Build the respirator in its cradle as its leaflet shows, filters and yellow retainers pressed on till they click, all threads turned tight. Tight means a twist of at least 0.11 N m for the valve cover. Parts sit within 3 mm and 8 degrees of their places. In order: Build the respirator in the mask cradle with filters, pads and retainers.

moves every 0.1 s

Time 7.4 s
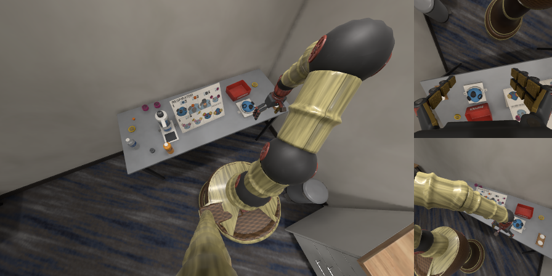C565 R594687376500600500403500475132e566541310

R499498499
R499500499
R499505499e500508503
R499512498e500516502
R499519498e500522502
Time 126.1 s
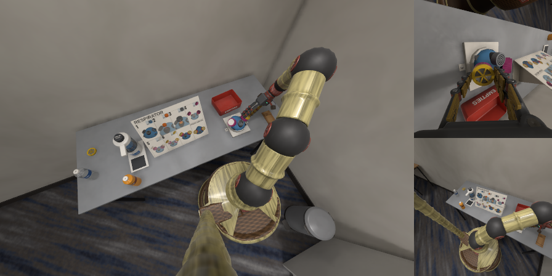C566 R573707389447582478425442468057e581572339

hold
hold
hold
R499498499500500500524
R498500498
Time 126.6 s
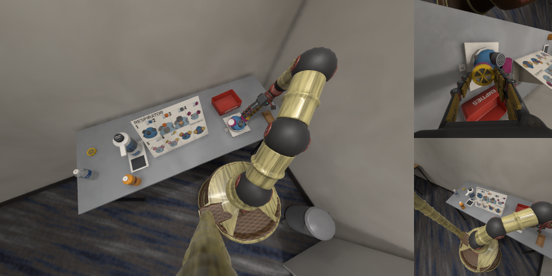C566 R572707389447582478424443468057e581572339

hold
hold
hold
R499498499
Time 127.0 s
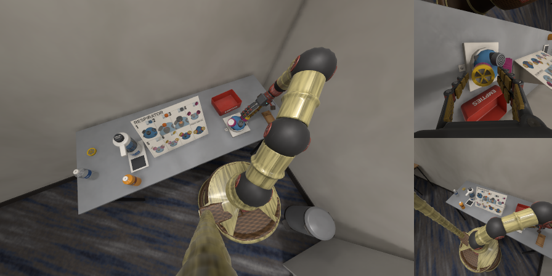C566 R572707389447582478425443468080e580572339

R501495500
R504490500
R505481501501500499500
R503472500501500498500
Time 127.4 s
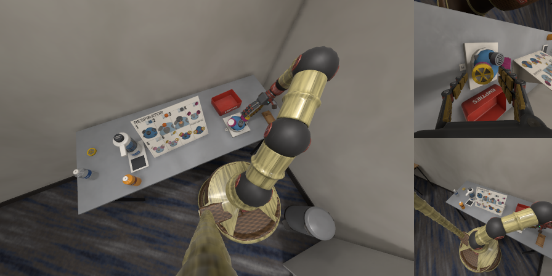C566 R573704389447582478424443468081e580570338

R495464497502500497500
R484462493502500495500
R468467487502500493500
R455474481503500492500
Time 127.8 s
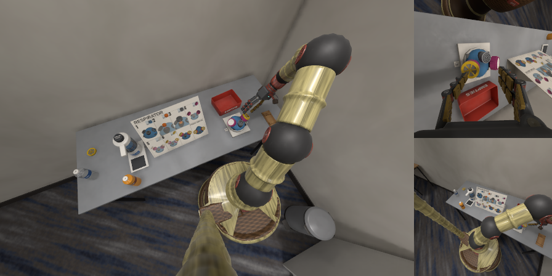C566 R567690387453586481420450467081e572556329

R445482477504499490500
R441488475504499488500
R439494474505500488500
R438499474505500487500
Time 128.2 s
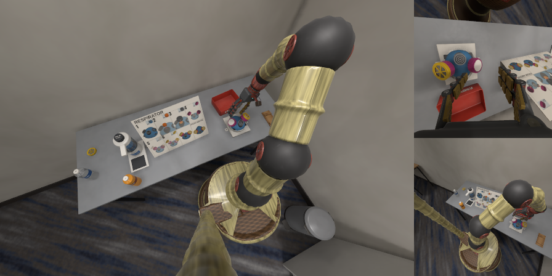C565 R544685377469594487413466463081e554543315

R439502474505500487500
R438503475505500487500
R439505475505500489500
R440505475504500490500
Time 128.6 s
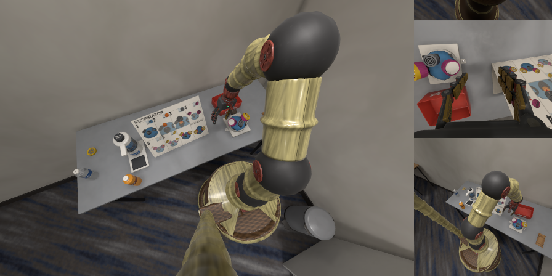C565 R519686367488599495409487462081e538537305

R446505477503500492500
R453503481503499494500
R463503484502499496500
R471502487501500498500
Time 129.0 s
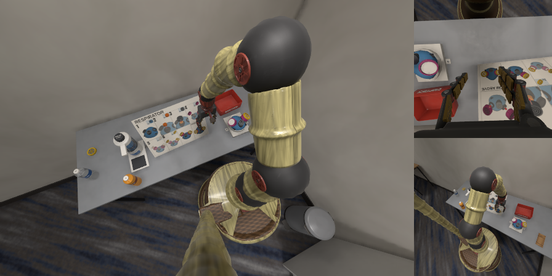C565 R499689359499600500408499460081e527536300

R480501491
R488500494500500500500
R495499497
R498499498
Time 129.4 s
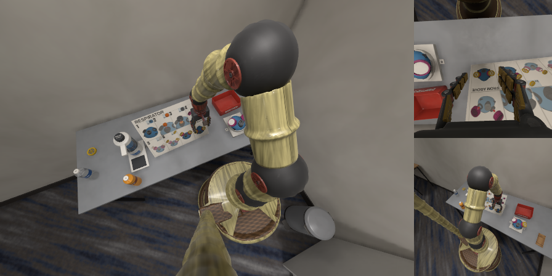C565 R492689356501600501408501461081e523537300

hold
hold
hold
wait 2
R503499500
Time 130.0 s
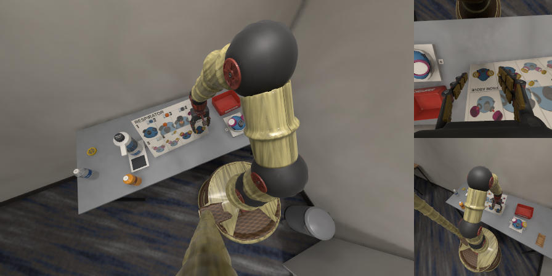C565 R492689356500600500408500461081e523537300

hold
hold
hold
B500501500
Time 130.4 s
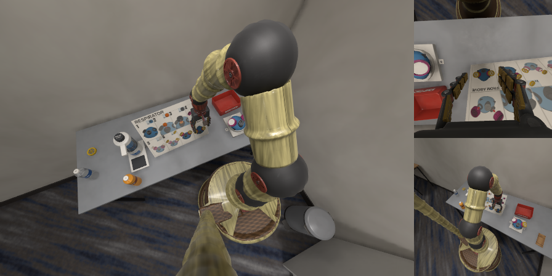C565 R492690356500600500408500461081e523537300

B499506500
B498515500
B496525500
B495533500
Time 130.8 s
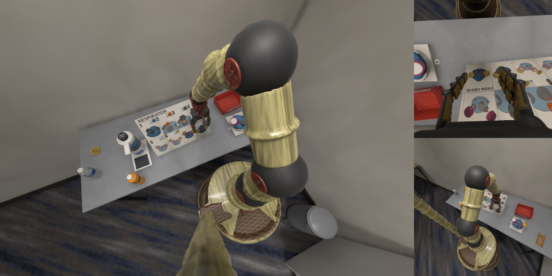C565 R491690356500600500408500460081e523537300

B494540500
B493546500
B492551500
B491555500
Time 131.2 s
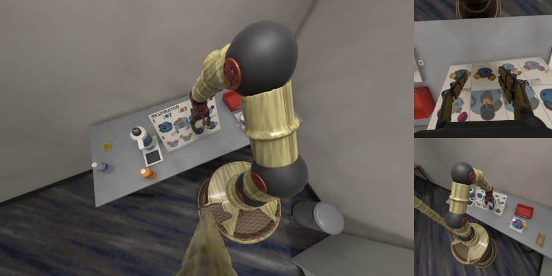C565 R492690356500600500408500460081e525537301

B491557500
R501498499 B491558500
B491557500
B491555500
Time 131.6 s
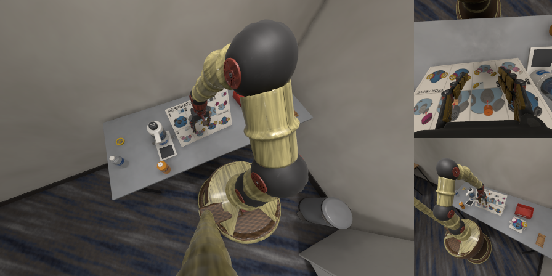C565 R492689356500600500408501460081e526537301

B492552500
B493547500
B494541500
B495533500
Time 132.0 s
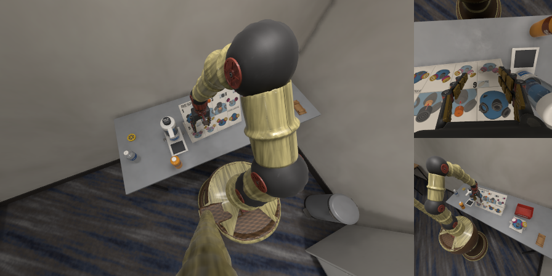C565 R493689356500600500408501460081e526537301

B496525500
B497517500
B498508500
hold
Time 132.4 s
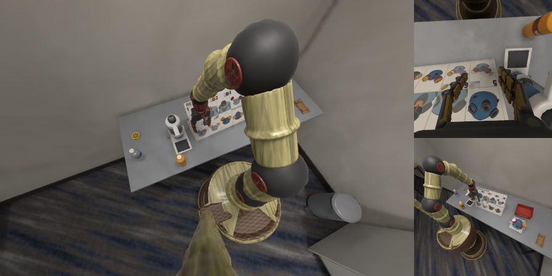C565 R493689357500600500408501461081e525537300

hold
hold
hold
R497495498
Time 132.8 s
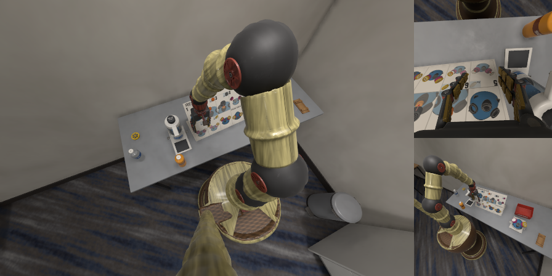C565 R492689356500600500408500461081e523537300

R495491497
R490483496
R484477494
R475469494
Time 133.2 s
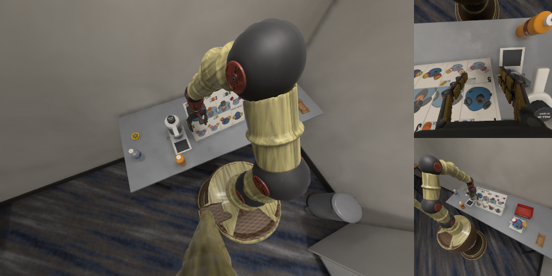C565 R486682354500600501408501460081e523535296

R467464492
R456460493
R448460493
R441465495
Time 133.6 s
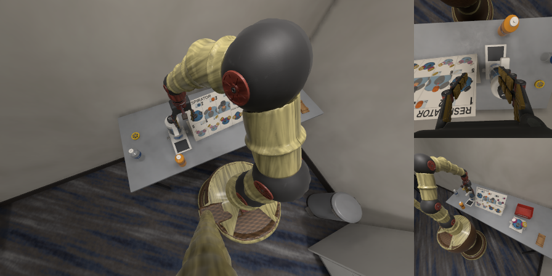C565 R467666352501600501408501461081e521532289

R437473498
R433485501
R432495504
R432507506
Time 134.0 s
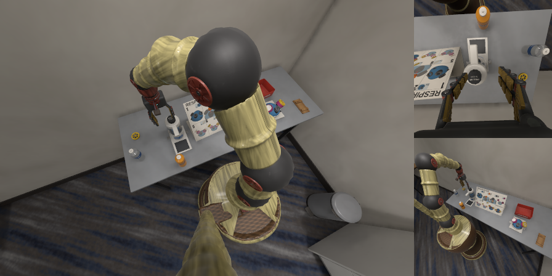C565 R439661352501600500408502461081e509536293

R433515508
R435523508
R437527508
R439531507
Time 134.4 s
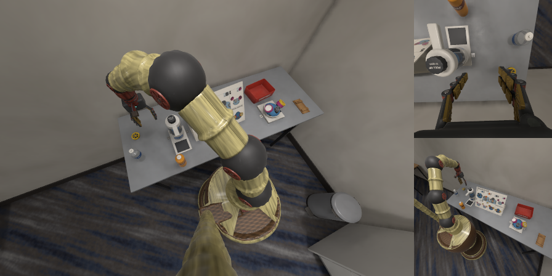C565 R412671355502600500408502461081e489549301

R440534507
R442538506
R444541505
R449546504
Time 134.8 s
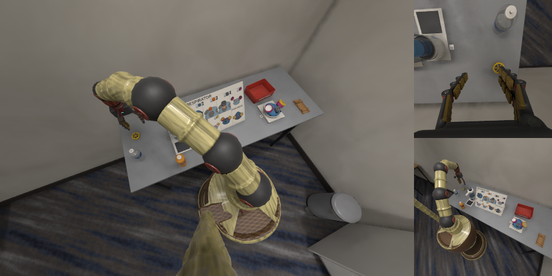C565 R388688358502600500408502461081e470569308

R454548503
R463548503
R472545503
R482538502
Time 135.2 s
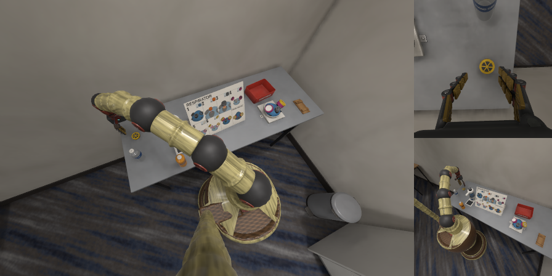C565 R373707358502600500408502461081e458592311

R489530501
R494520501
R499514500
R501507500
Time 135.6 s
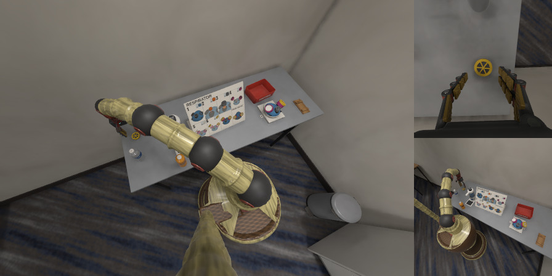C565 R370716359501600500408501461081e454601312

R502503500
hold
hold
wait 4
R501497498
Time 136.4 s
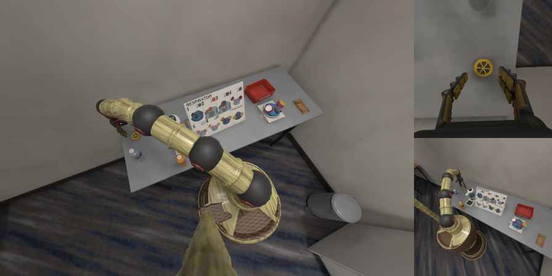C565 R370717359500600500408500461081e454602312

hold
hold
hold
R502503499
R502509498
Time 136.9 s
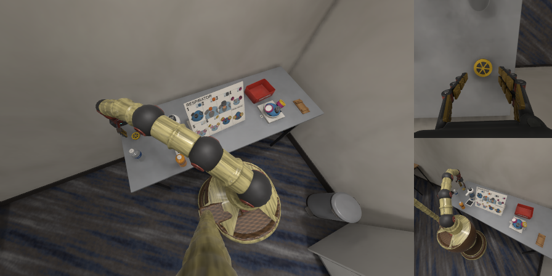C565 R370717359500600500408500461081e454602312

R502515495
R502517494
R502516495
R502511498
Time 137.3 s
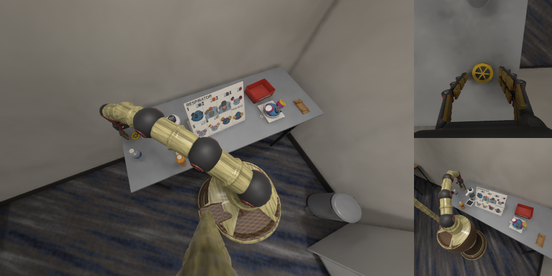C565 R370724357501600500408501461081e453606312

R502505499
R502502499
hold
hold
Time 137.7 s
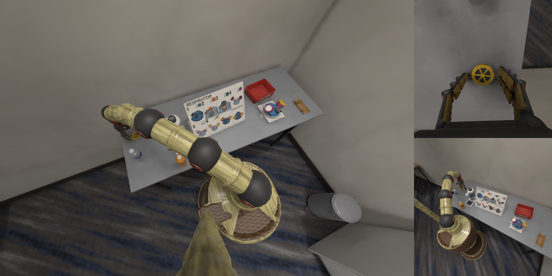C565 R370727357500600500408500461081e453607312

hold
R502498499500500500466
hold
hold
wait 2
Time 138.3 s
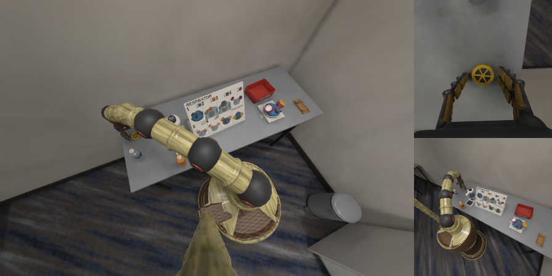C565 R370727357501600500408501461075e453607312

hold
hold
hold
hold
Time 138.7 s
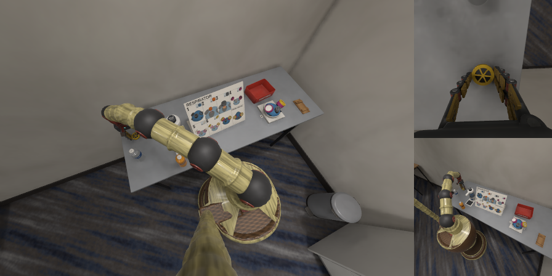C565 R370727357501600500408501461058e453607312

hold
R501497499
R501493499
R503488499
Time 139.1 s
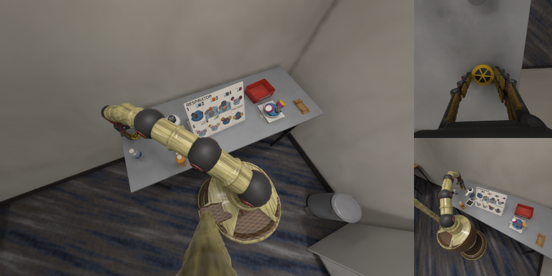C565 R370726357501600500408501461057e453607312

R508479499
R515471500
R523461500500500499500
R531455500500500498500
